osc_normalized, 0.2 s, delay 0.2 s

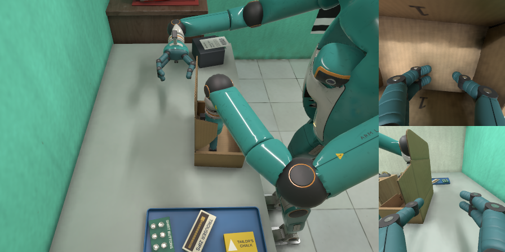R 548 -129 938, 0 99 -15, 100 0 2, 69, tips 0 -44 146, 12 43 147, -12 42 147. L 435 69 820, 2 -2 -100, 3 100 -2, 40, tips 0 29 146, 12 -28 147, -12 -28 146. Base. Camera 514 585 1500, -1 -65 -76, -100 2 0

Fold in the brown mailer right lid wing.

[-0.002, 0.015, 0.001, 0.006, 0.013, -0.010, -0.10, 0.000, 0.000, 0.000, 0.000, 0.000, 0.000, 0.000, 0.000, 0.000, 0.000, 0.000, 0.000, 0.000, 0.000, 0.000, 0.36, 0.000, 0.000, 0.000, 0.000, 0.000, 0.000, 0.000, 0.000, 0.000, 0.000, 0.000, 0.000]
